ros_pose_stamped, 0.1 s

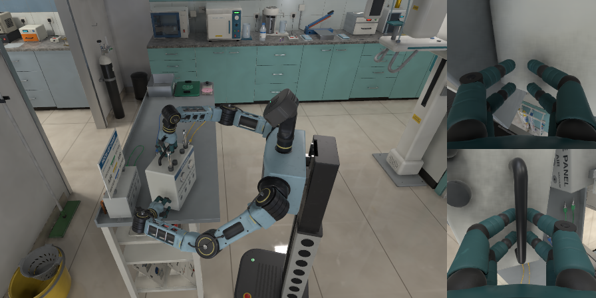R 605 -62 1117, 26 -1 -97, 96 -5 26, 5, tips 19 -11 132, 19 10 132, -19 11 132, -19 -11 132. L 569 97 921, -5 -88 -47, -2 -47 88, 15, tips 19 15 131, 19 -16 131, -19 -16 131, -19 16 131. Base. Camera 88 916 1928, 18 -78 -60, -98 -22 -1
right_pose: {position: {x: 0.6046, y: -0.0618, z: 1.1174}, orientation: {x: 0.719, y: 0.683, z: 0.090, w: 0.095}}
right_gripper: {position: 0.0054}
right_thumb: {thumb_x: 0.0186, thumb_y: -0.0111, thumb_z: 0.1318}
right_index: {index_x: 0.0186, index_y: 0.0105, index_z: 0.1322}
right_middle: {middle_x: -0.0186, middle_y: 0.0106, middle_z: 0.1323}
right_ring: {ring_x: -0.0186, ring_y: -0.0110, ring_z: 0.1324}
left_pose: {position: {x: 0.5691, y: 0.0969, z: 0.9212}, orientation: {x: 0.856, y: -0.022, z: -0.014, w: 0.516}}
left_gripper: {position: 0.0147}
left_thumb: {thumb_x: 0.0186, thumb_y: 0.0151, thumb_z: 0.1313}
left_index: {index_x: 0.0186, index_y: -0.0158, index_z: 0.1311}
left_middle: {middle_x: -0.0186, middle_y: -0.0158, middle_z: 0.1311}
left_ring: {ring_x: -0.0186, ring_y: 0.0157, ring_z: 0.1311}
base: {forward: 0.0000, left: 0.0000, turn_left: 0.000}

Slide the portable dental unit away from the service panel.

right_pose: {position: {x: 0.6046, y: -0.0618, z: 1.1174}, orientation: {x: 0.719, y: 0.683, z: 0.089, w: 0.095}}
right_gripper: {position: 0.0000}
right_thumb: {thumb_x: 0.0186, thumb_y: 0.0062, thumb_z: 0.1217}
right_index: {index_x: 0.0186, index_y: -0.0159, index_z: 0.1152}
right_middle: {middle_x: -0.0186, middle_y: -0.0158, middle_z: 0.1152}
right_ring: {ring_x: -0.0186, ring_y: 0.0159, ring_z: 0.1153}
left_gripper: {position: 0.0150}
left_thumb: {thumb_x: 0.0186, thumb_y: 0.0153, thumb_z: 0.1313}
left_index: {index_x: 0.0186, index_y: -0.0160, index_z: 0.1314}
left_middle: {middle_x: -0.0186, middle_y: -0.0160, middle_z: 0.1314}
left_ring: {ring_x: -0.0186, ring_y: 0.0160, ring_z: 0.1314}
base: {forward: 0.0000, left: 0.0001, turn_left: 0.000}
